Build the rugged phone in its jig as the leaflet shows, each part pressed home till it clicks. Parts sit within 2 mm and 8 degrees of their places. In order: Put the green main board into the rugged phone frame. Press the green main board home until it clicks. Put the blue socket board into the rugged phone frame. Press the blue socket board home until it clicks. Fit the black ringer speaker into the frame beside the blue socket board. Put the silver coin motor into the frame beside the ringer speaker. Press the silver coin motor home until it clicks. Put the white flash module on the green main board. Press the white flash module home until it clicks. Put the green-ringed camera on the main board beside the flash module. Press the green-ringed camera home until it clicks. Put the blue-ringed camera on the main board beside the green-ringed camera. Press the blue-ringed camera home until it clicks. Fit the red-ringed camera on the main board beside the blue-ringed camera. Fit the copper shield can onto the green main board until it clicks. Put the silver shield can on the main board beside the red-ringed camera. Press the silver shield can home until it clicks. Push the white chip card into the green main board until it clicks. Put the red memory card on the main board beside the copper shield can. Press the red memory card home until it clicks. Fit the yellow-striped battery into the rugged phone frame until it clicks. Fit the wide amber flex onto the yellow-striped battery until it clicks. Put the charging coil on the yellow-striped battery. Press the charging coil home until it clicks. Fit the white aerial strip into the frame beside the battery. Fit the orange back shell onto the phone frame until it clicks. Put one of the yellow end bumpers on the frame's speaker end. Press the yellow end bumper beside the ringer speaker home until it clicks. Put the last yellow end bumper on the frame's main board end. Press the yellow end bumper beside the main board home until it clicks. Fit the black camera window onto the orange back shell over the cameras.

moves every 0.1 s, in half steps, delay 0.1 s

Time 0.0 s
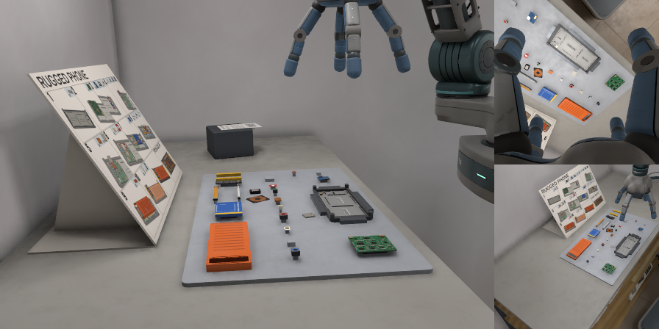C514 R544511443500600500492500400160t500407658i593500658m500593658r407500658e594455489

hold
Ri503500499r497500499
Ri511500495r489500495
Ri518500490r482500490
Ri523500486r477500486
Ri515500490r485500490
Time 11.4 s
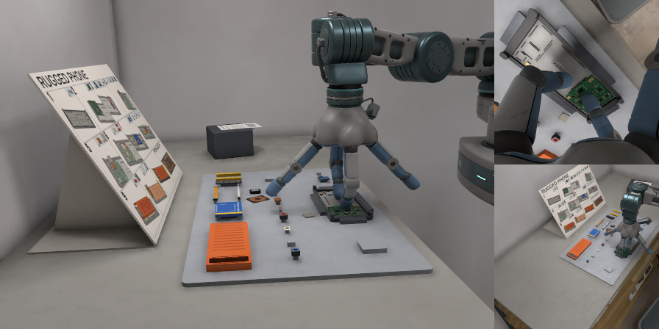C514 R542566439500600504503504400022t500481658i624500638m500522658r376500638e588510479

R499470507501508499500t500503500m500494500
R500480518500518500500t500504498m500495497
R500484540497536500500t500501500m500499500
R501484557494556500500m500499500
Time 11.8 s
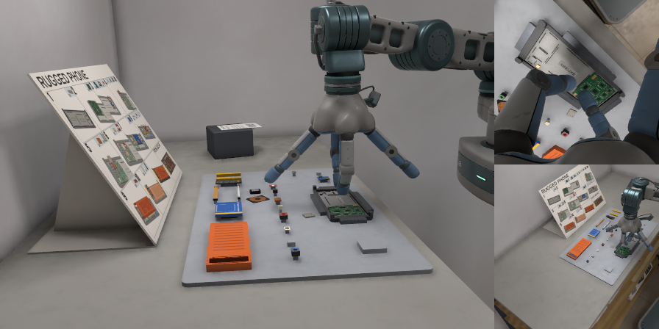C514 R542561442500600505494505400009t500487657i624500638m500515657r376500638e588505480

R499486571493570502500
R499490577492574503500
R499492577493574505500
R499496577493574505500
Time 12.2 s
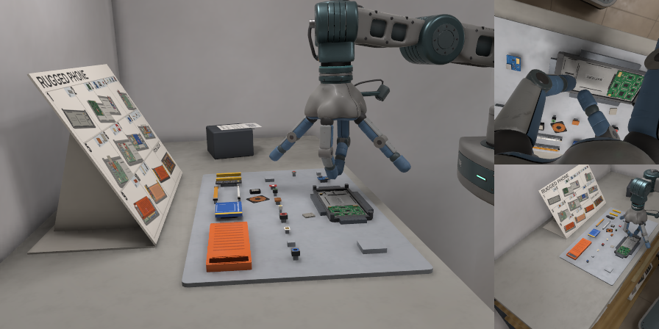C514 R542558455500600500451500413010t500486658i624500638m500515657r376500638e596502487

R498500578495576506500
R499502577495576506500
R499504574498572506500
R499504552499550504500
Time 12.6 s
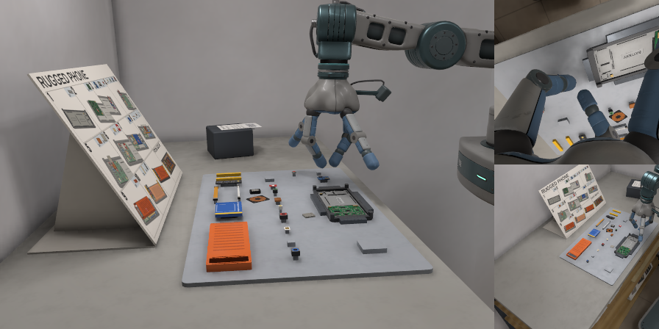C514 R541558474493600497409492458010t500486658i624500638m500515657r376500638e601505494

R500504521499522501500
hold
hold
R500500500
hold
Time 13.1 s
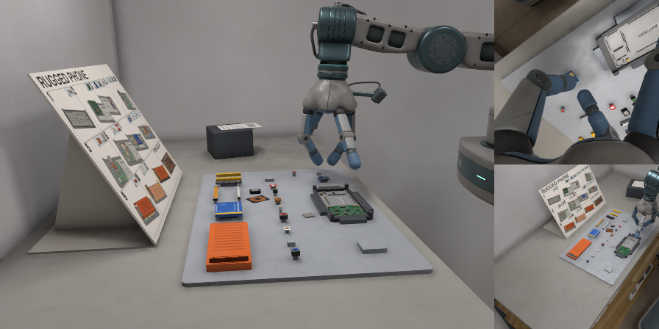C514 R541558478491600498404491474010t500486658i624500638m500515657r376500638e602507497

hold
R498498496499500499500
R497496492497500497500
R496492486494502495500
R496490480491502492500
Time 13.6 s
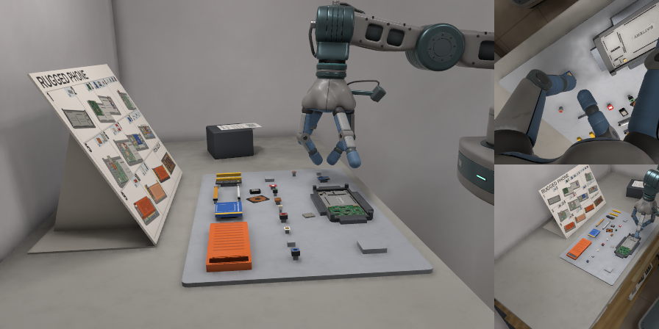C514 R541558477493600496404492474010t500486658i624500638m500515657r376500638e601506497

R493486475488502492500
R490484472487504491500
R490482469487506491500e492456503
R488482465484506491500e495448503
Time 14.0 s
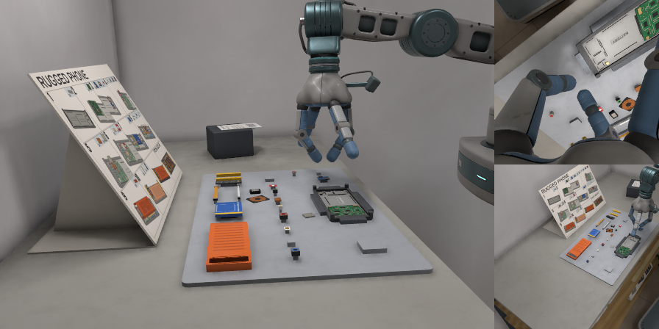C514 R539555471499599487403496477010t500486658i624500638m500515657r376500638e598499499

R488480465485508492500e492446503
R485482468485510492500e493442505
R483482471486510495500e495438506
R484484475489510498500e502438504
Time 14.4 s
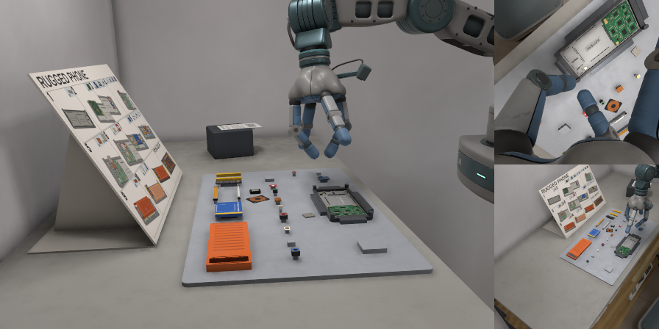C514 R537551464504597477401500483010t500486658i624500638m500515657r376500638e596487500

R486490482493512499500e504438501
R490496491494512500500e503438503
R492502501499512501500e506440502
R495506512503512503500e509442502
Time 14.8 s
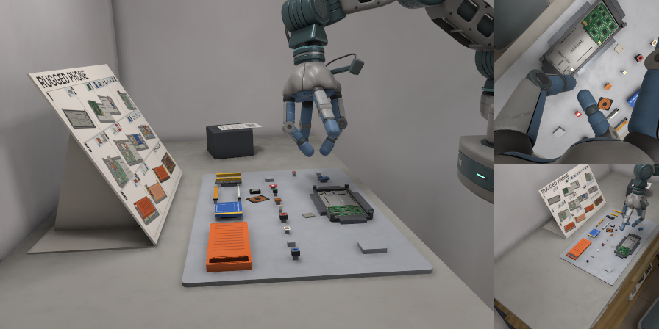C514 R534549461503596471400500492010t500486658i624500638m500515657r376500638e596473500

R500512518506510505500e514444502
R506516527510508506500e518448500
R511518536515506508500e520454499
R514518542515506508500e516460500
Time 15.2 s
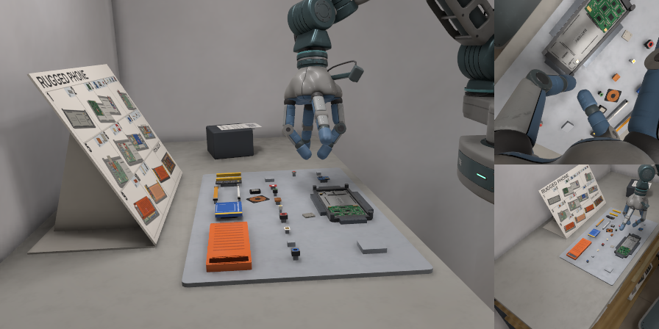C514 R534552465497597476400497499010t500486658i624500638m500515657r376500638e597462501

R518520546517504507500e517464499
R520520547519502506500e517468499
R521516545519500506500e513476498
R520514544517500505500e514482499
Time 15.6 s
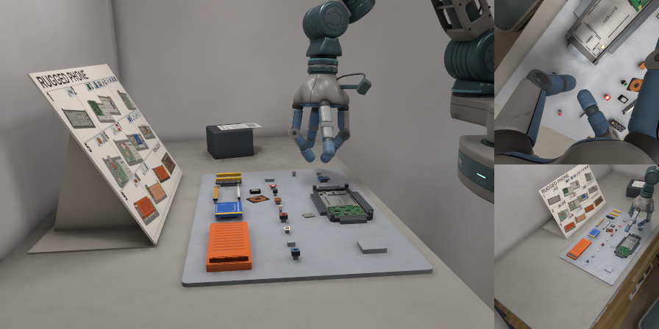C514 R537556476491599488400491500010t500486658i624500638m500515657r376500638e601454501

R518510540514500505500e513484501
R515508532513500503500
R510506525511500502500
R508504515
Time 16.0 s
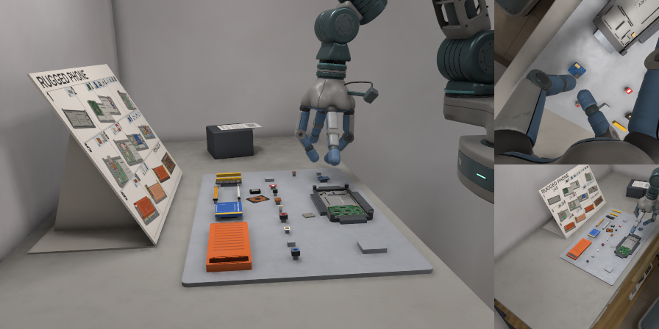C514 R540558483488599497401488499010t500486658i624500638m500515657r376500638e604451501

R505502507503498500500
hold
R500500500
hold
hold
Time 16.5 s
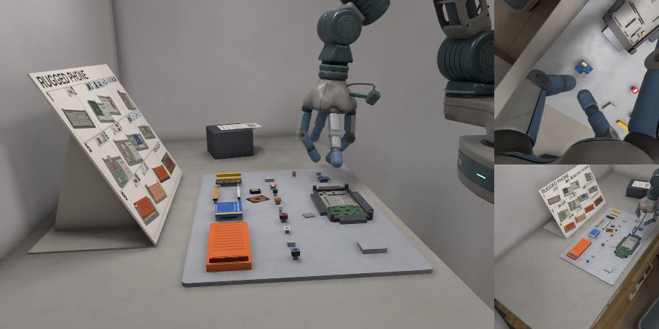C514 R541559486488599500401488498010t500486658i624500638m500515657r376500638e605450501

R499510489
R500520482
R500526482
R501524490
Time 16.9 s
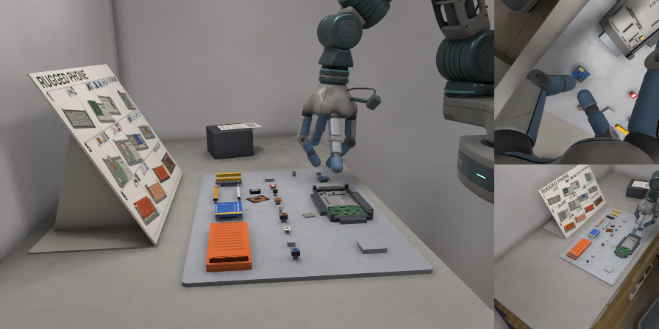C514 R541561483488599500401488498010t500486658i624500638m500515657r376500638e603451500

R501520496
R500516497
R499510499
R500506500
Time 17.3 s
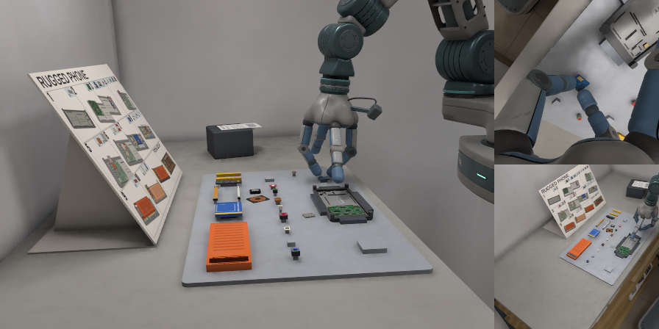C514 R541566482488599500401488498010t500486658i624500638m500515657r376500638e600452499

hold
hold
hold
hold
Rt500502499m500497499
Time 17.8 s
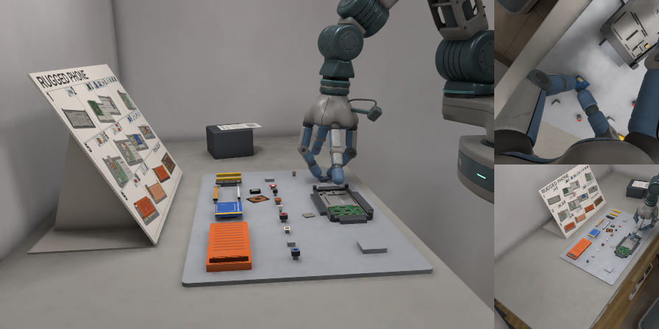C514 R541566482488599500401488498010t500486658i624500638m500515657r376500638e600452498

Rt500504498i498500502m500495498r502500502
Ri496500504r504500504
Ri495500504r505500504
Ri496500504r504500504
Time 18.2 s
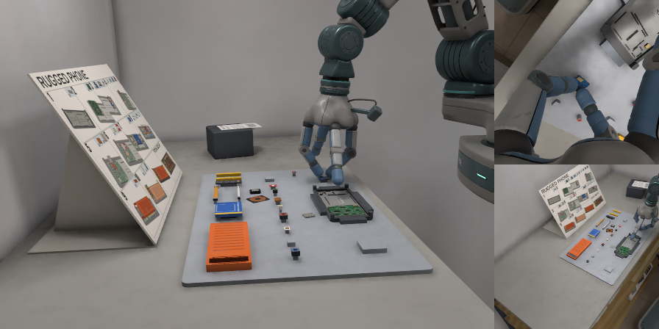C514 R541566482488599500401488498004t500488656i621500641m500511656r379500641e600452498

Ri497500503r503500503
Ri495500504r505500504
R500498500i498500502r502500502
R500492500
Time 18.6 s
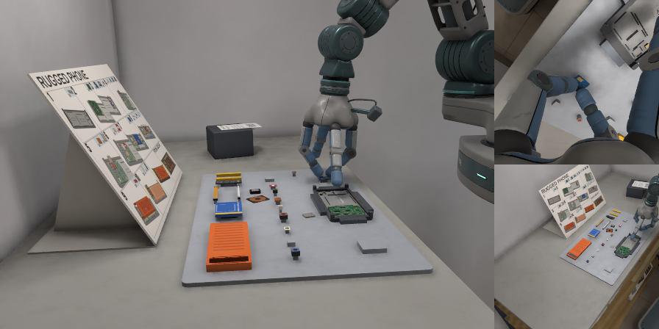C514 R541566482488599500401488498004t500488656i616500645m500511656r384500645e600452498

R500486500
R500480500i501500499r499500499
R500480494
R502482483
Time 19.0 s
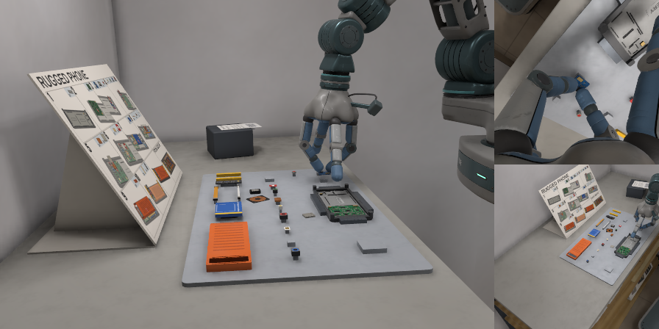C514 R541563482488599500401488498004t500488656i617500645m500511656r383500645e601452499

R506486463
R509488441
R511494427
R512500423
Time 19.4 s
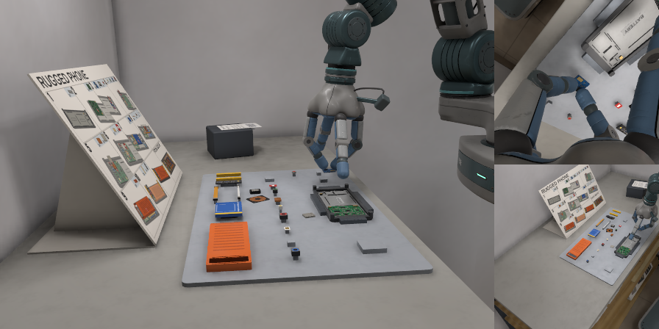C514 R543560473488599500401488498004t500488656i617500644m500511656r383500644e602451497

R512506436
R509508454
R504508474
R501504490
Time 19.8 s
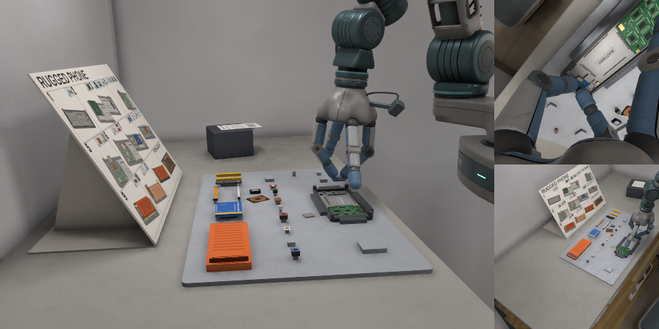C514 R545561460488599500401488498004t500488656i617500644m500511656r383500644e600451491

hold
R500500500
hold
R503506500500498500500
R506516500
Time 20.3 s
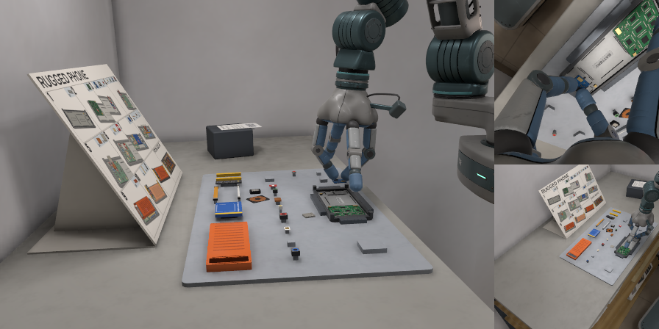C514 R545562460488599500401488498004t500488656i617500644m500511656r383500644e599451491

R506520500
R503518500
R501514501
R500508500
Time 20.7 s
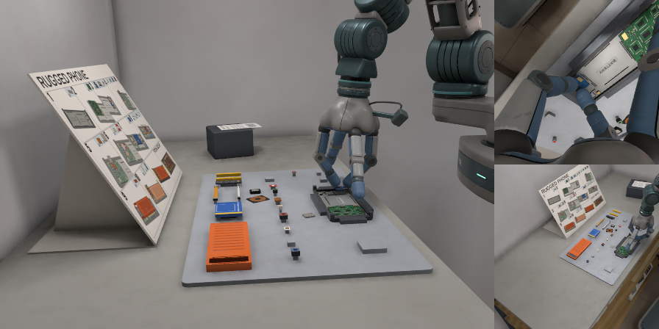C514 R546565460488599500401488497004t500488656i617500644m500511656r383500644e598452489

R500504500
hold
hold
hold
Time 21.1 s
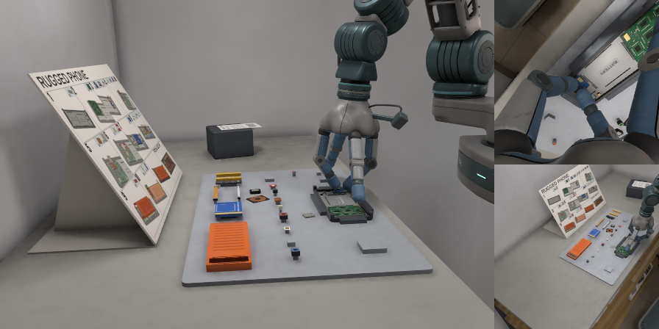C514 R546566460488599500401488497004t500489656i617500644m500512656r383500644e597452489

Rm500499499
Rt500498500i503500497m500501500r497500497
R500498500t500496501i506500495m500504501r494500495
R500494500
R496492499t500497501i505500496r495500496
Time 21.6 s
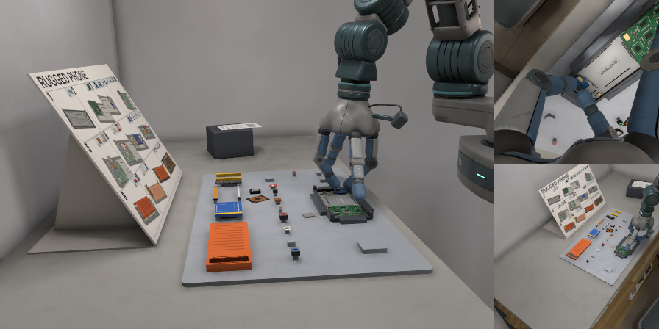C514 R546566460488599500401488497008t500486657i620500641m500513657r380500641e598452489

R486492495
R480496496
R481502494500500497500
R487504497
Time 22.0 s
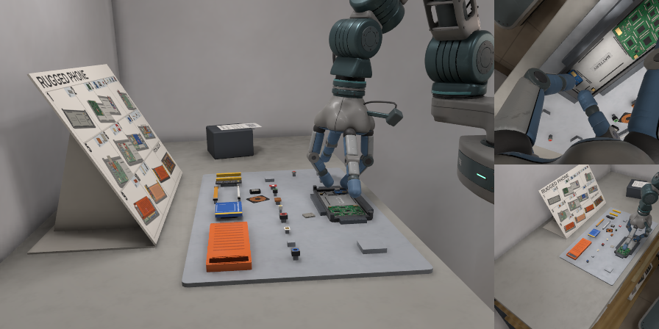C514 R543565459488599500401488497012t500484657i624500639m500515657r376500639e596452489

R494506498
R500508500
R500508500
R500510500
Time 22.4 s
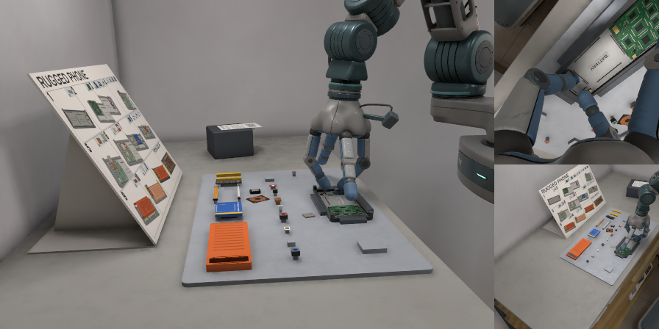C514 R542566458489599499401489497012t500485657i624500638m500515657r376500638e594453488

R499512501
hold
R499510501t500496502
Rt500496503
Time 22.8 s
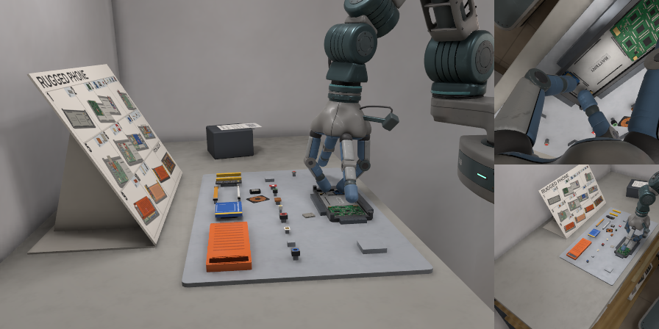C514 R542567458489599499401489497010t500487656i624500638m500515657r376500638e594453487

Rt500495503
hold
Rt500494503
Rt500493504
R499504501t500498501m500497499
R499494501t500502499i498500502m500493496r502500502
R500484503t500506497i494500505m500488494r506500505
R500472503i493500506r507500506
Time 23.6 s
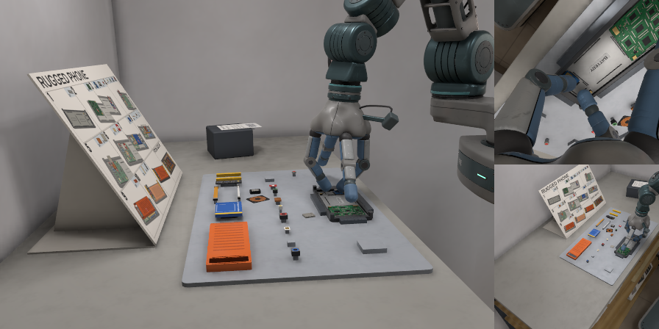C514 R542567458489599499401489497009t500486657i624500638m500514657r376500638e594453488

R496472502500506500500i493500506r507500506
R487480502501516499500t500495503i505500496m500508504r495500496
R473488506500530497500m500508505
R458490508500548497500
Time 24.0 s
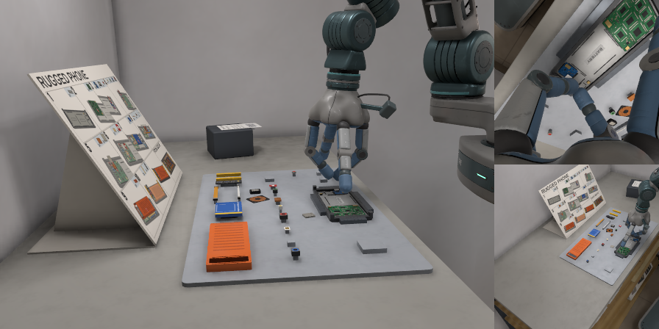C514 R541561459490599500401490502000t500490655i618500644m500507653r382500644e596452489

R448490510498562496500
R444492512498568496500
R443494513498570496500
R443496513498570496500
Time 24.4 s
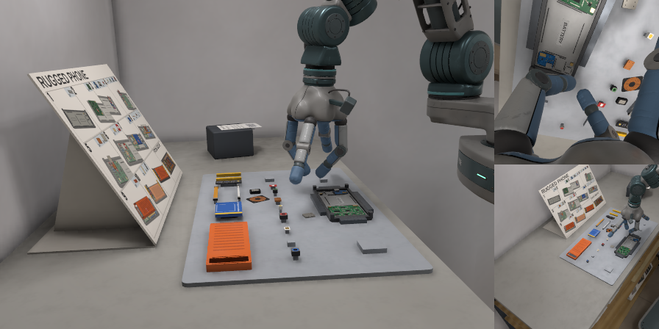C514 R531559461493600503410493543009t500486657i624500639m500514658r376500639e588454487

R443500513497568497500
R444502515496568499500
R444504515496568499500e460526502
R446506513496566499500
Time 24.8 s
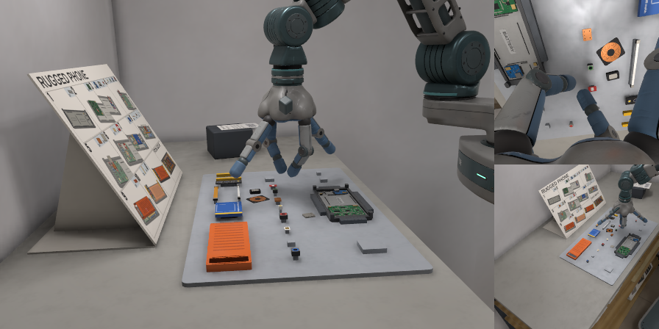C514 R519559464498600503443496582010t500485657i624500638m500514658r376500638e578458486

R455508511496556499500
R466510508497540500500
R480508504497522500500
R493504502499508501500
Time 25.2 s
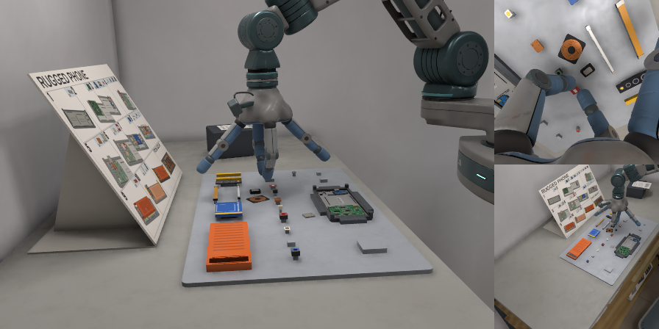C514 R509560466500600501481499598010t500485657i624500638m500514658r376500638e570463486

hold
hold
hold
R489508498500500500500
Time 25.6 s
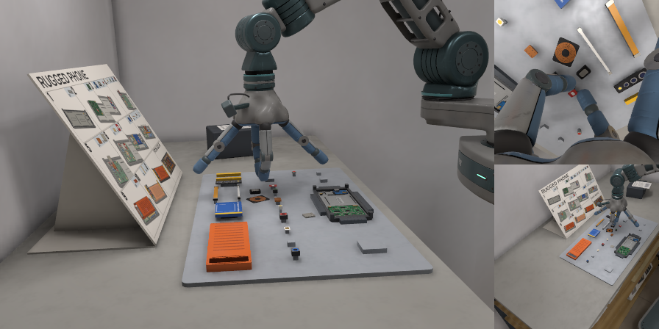C514 R508561467500600500485500599010t500485657i624500638m500514658r376500638e569463486

R480514496
R481518497500502500500
R489518501500502500500
R497516500
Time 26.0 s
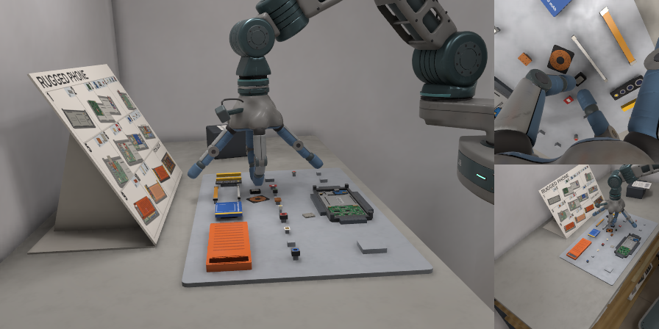C514 R505563466500600500485500599010t500485657i624500638m500514658r376500638e566465485

R499514499
R500510500
R500506500
hold
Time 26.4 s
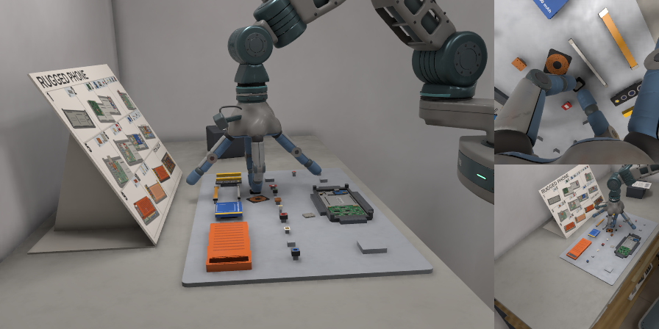C514 R504566466500600500486500599010t500485657i624500638m500514658r376500638e565467485

hold
R500500500
hold
Rt500505500m500495500
hold
Rt500505500m500494500
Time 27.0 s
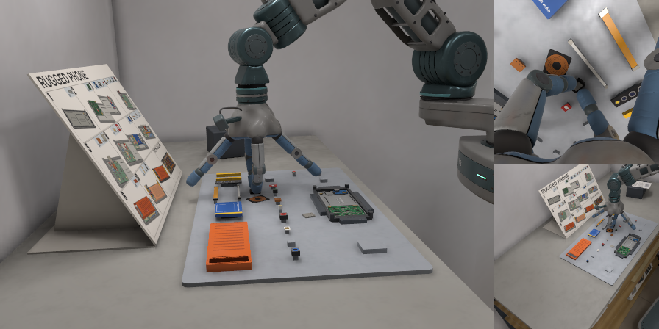C514 R504567466500600500486500599005t500488658i624500638m500512658r376500638e565467485

Rt500505500m500494500
Rt500503499m500495498
Rt500511494i498500502m500483490r502500502
Rt500519488i495500505m500472480r505500505
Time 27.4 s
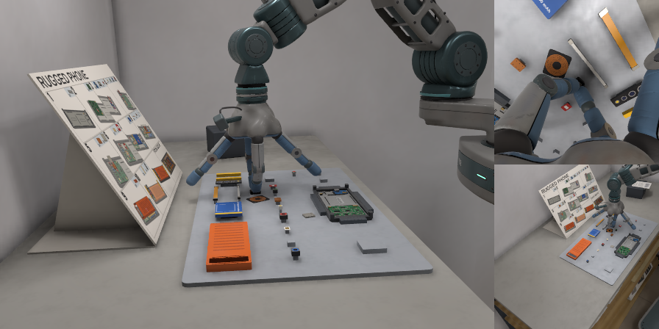C514 R504567466500600500486500599000t500492658i624500638m500508658r376500638e565467485

Rt500522486i493500506m500468476r507500506
Ri493500506r507500506
R500494500i493500506r507500506
R500484500i493500505r507500505
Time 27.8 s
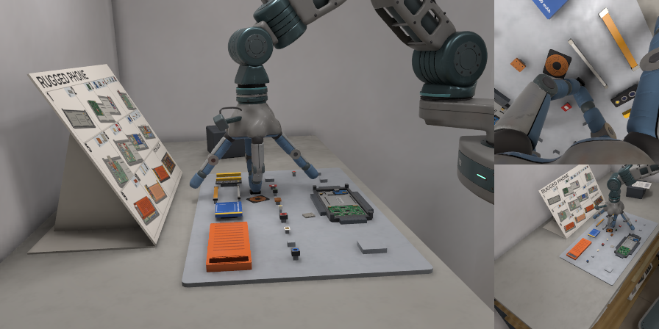C514 R504567466500600500486500599000t500493657i617500645m500507657r383500645e565467485

R500474500i494500504r506500504
R501470501500498500500i496500503r504500503
R508476499500490500500i494500504r506500504
R520484496500478500500
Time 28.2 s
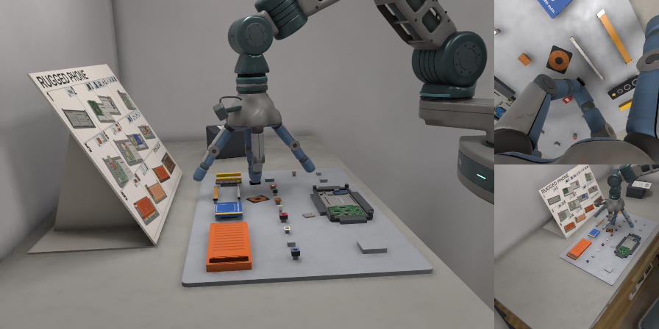C514 R504562466500600500485500599000t500493657i610500649m500507657r390500649e566465485

R535488491500458500500i498500501r502500501
R549488490500442500500i499500500r501500500
R556490488500434500500i499500501r501500501
R559494488501432499500i496500502r504500502
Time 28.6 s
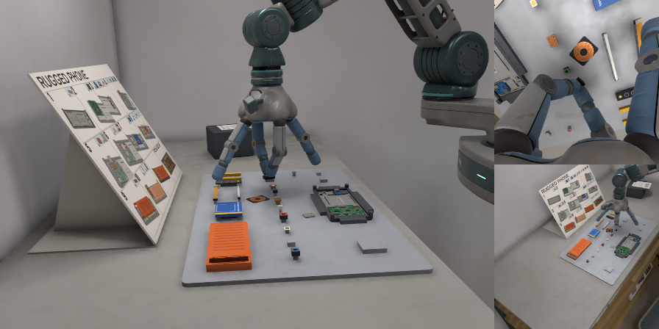C514 R513559464499600500452500588000t500493657i606500652m500507657r394500652e572461486

R559496488501430499500
R559498488500430497500i499500500r501500500
R559500488499430499500i498500501r502500501e542488510
R559504488499432499500i497500501r503500501e542492510
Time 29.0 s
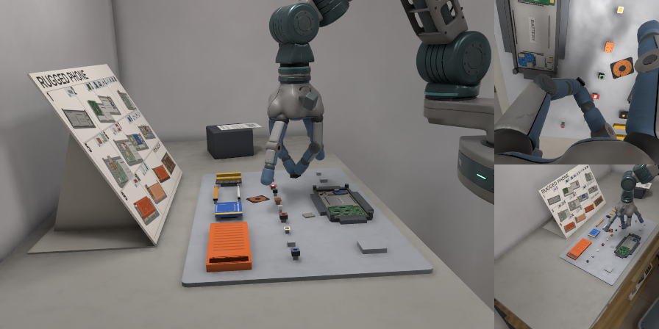C514 R526558461500600500415500552000t500493657i603500653m500507657r397500653e581457487

R559506488501432499500i496500502r504500502
R554508487501436499500
R541510490500452500500i497500501r503500501
R527510497500470500500
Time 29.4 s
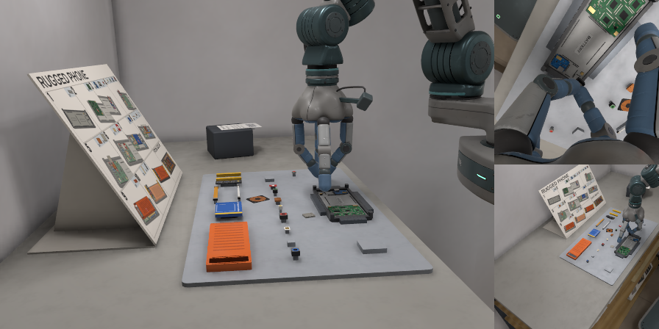C514 R538560459500600500400500506000t500493657i600500655m500507657r400500655e589454488

R513506498500486497500
hold
R500500500500500500500
hold
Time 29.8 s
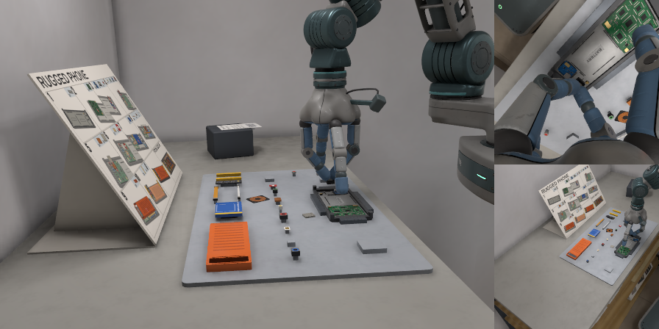C514 R540561458500600500400500497000t500493657i597500656m500507658r403500656e591454488

hold
R500514500
R499528501
R499526501
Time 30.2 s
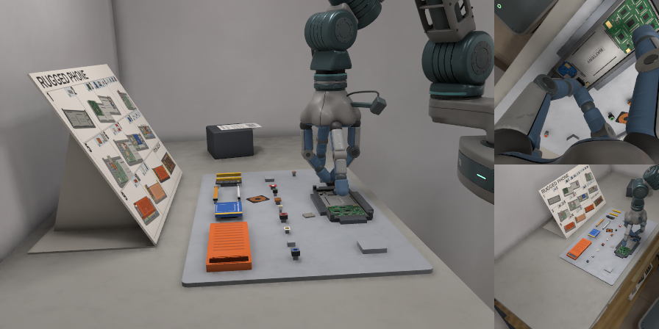C514 R540563458500600500400500497000t500493657i597500656m500507658r403500656e590454488

R500516500
R500510500
R500510500
R500510500
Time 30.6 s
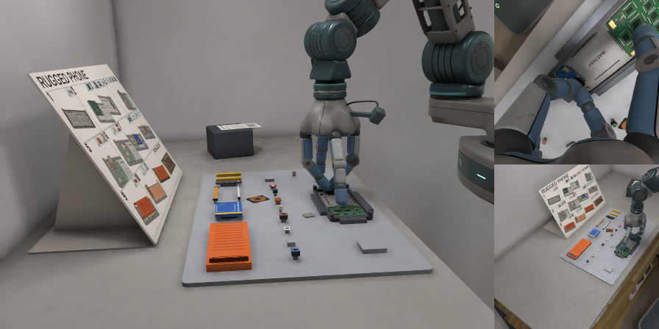C514 R540566459500600500400500497000t500493657i597500656m500507658r403500656e588455487

R500514500
hold
hold
hold
R500504500t500519488i502500499m500471479r498500499
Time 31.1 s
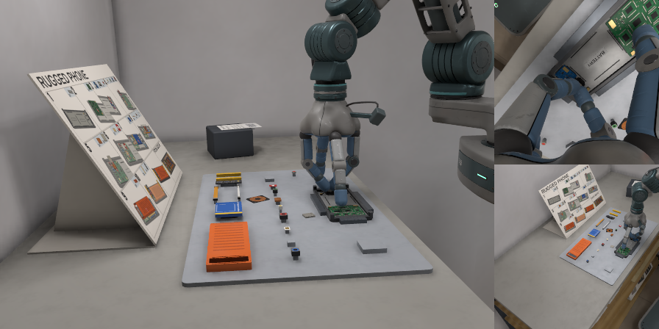C514 R540566458499600500400499497000t500493657i597500656m500507657r403500656e588456487

R500498500t500509494i511500494m500485489r489500494
Rt500497499i520500488m500501498r480500488
R501496501t500492500i519500488m500508500r481500488
R500490500t500493501i514500490r486500490
